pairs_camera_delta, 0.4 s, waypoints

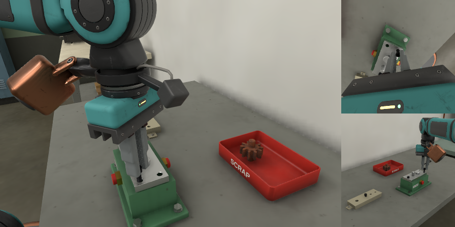R -52 79 358, 6 91 41, -46 39 -80, 12. Camera 323, -7 -91 -42

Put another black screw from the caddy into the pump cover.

position x=+1 y=+13 z=+6 grip=-11
